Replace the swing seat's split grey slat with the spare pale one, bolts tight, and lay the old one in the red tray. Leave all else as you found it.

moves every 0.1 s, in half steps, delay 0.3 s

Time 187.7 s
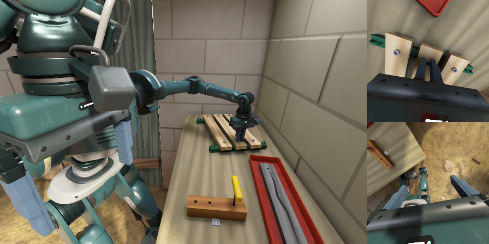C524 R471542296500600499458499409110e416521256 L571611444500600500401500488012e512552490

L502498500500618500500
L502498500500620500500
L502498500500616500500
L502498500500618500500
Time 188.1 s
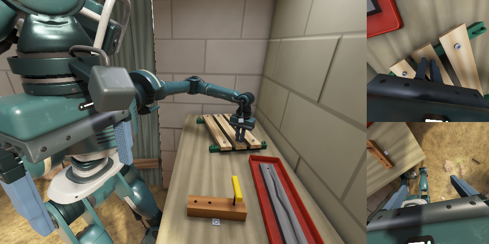C524 R471542296500600500458499409110e416521256 L571611444500600500427500568012e512552490

L502498500500618500500
L502498500500618502500e500494500
L502498500500618502500
L502498498500618500500
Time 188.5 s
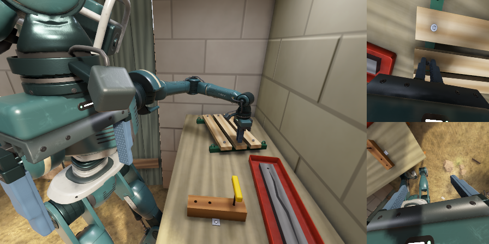C524 R471542296500600500458499409110e416521256 L571611444500600500506500600012e512552490

L502498498498618500500
L502498498498618500500
L502498498500618500500
L500498498500618500500
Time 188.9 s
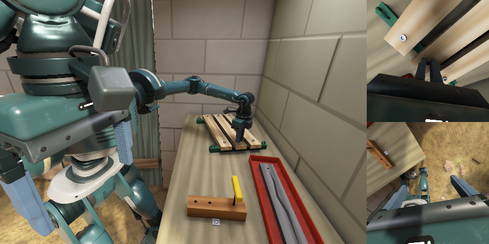C524 R471542296500600500458500409110e415520256 L571611444500600501573500568012e512552490

L500498498500618502500
L500498498500618502500
L500498498500618502500e502492500
L500498498500618502500
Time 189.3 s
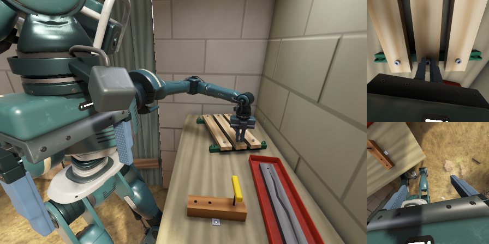C524 R471542296500600500458499409110e415520256 L571611444501600500597499476011e512552490

L500498498500618502500
L500500498500618502500
L500500500500618502500
L500500500500616502500
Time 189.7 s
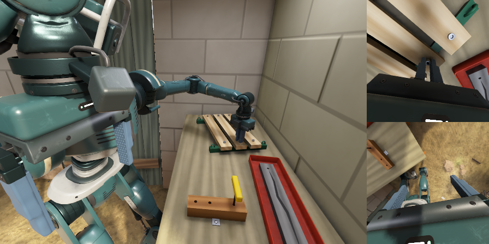C524 R471542296500600499458499409110e416521256 L571612444500600500545500411011e512551490

L500498500500578502500
L500498500500534500500
hold
hold
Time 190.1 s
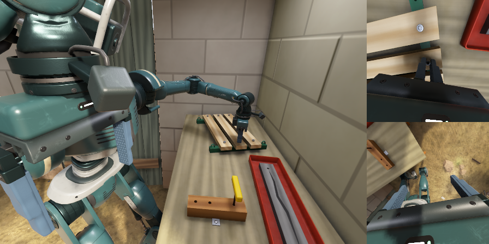C524 R471542296500600499458499409110e416520256 L571612444500600500464500407011e512552490

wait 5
L500498500500500500510
L500498500500500500507
hold
hold
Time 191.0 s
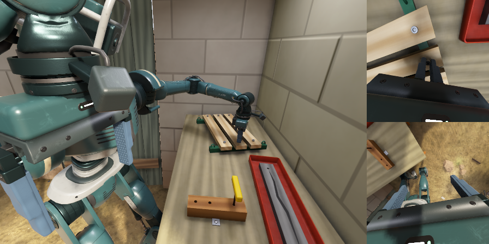C524 R471542296500600500458499409110e416521256 L571612444500600500457500410011e512552490

L500500500500482500500
L500500500500438500500
L500500500500398500500
L500500500500384498500
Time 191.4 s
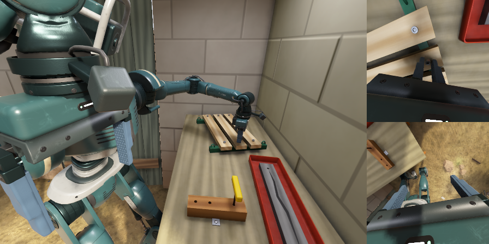C524 R471542296500600500458500409110e416521256 L571611444500600500457500410018e512552490

L500500500500382498500e500496500
L500500500500384498500
L500500500500382500500
L498500500500382500500
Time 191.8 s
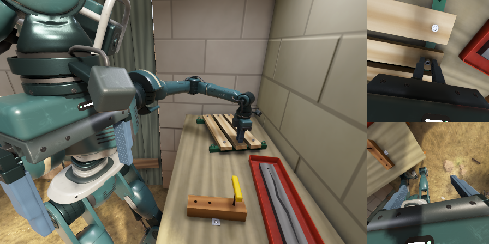C524 R471542296500600500458499409110e416521256 L571611444500600500519500402018e512552490

L498500500500382498500
L500500500500384498500
L502500500500382498500
L500500500500382498500e500492502
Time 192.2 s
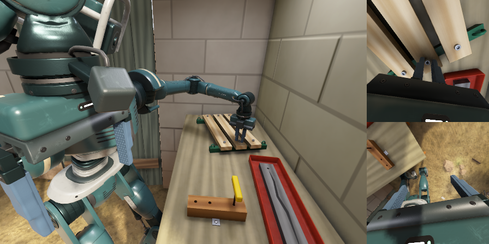C524 R471542296500600500458500409110e415520256 L571611444500600500582500443018e513552489

L500500500500382498500
L500498500498382498500
L500500500500382500500
L500500500500382500500
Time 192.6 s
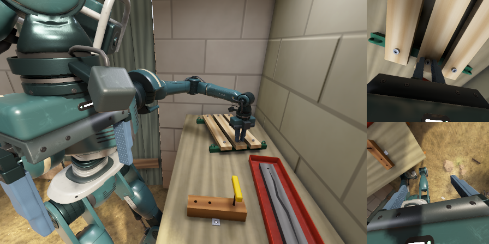C524 R471542296500600500458499409110e415520256 L571611444500600501593500536018e512552490

L500500500500382498500
L500500500500382498500
L500500500500380498500
L500502500500382500500
